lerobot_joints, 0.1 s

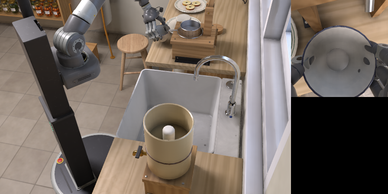R joints -19 53 14 83 146 -69 55, 682 175 426, 24 -47 -85, -89 -45 -1, 96, tips 0 -61 175, 30 55 178, 0 58 178, -30 50 178. Torso joints 868. Camera -227 -1270 1520, 33 64 -70, 86 -51 -6
{"j1.pos": -19.4, "j2.pos": 52.7, "j3.pos": 13.9, "j4.pos": 83.4, "j5.pos": 146.5, "j6.pos": -69.1, "j7.pos": 54.5, "grip.pos": 63, "thumb_x.pos": 0.0, "thumb_y.pos": -61.2, "thumb_z.pos": 175.5, "index_x.pos": 30.3, "index_y.pos": 55.4, "index_z.pos": 177.7, "middle_x.pos": 0.0, "middle_y.pos": 58.4, "middle_z.pos": 177.7, "ring_x.pos": -30.3, "ring_y.pos": 50.3, "ring_z.pos": 178.1, "t1.pos": 868.5}

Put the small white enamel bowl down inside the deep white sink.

{"j1.pos": -20.4, "j2.pos": 52.1, "j3.pos": 14.1, "j4.pos": 84.1, "j5.pos": 147.4, "j6.pos": -70.1, "j7.pos": 55.6, "grip.pos": 53, "thumb_x.pos": 0.0, "thumb_y.pos": -42.7, "thumb_z.pos": 175.2, "index_x.pos": 30.3, "index_y.pos": 41.7, "index_z.pos": 177.5, "middle_x.pos": 0.0, "middle_y.pos": 42.7, "middle_z.pos": 177.4, "ring_x.pos": -30.3, "ring_y.pos": 40.6, "ring_z.pos": 177.5, "t1.pos": 868.4}
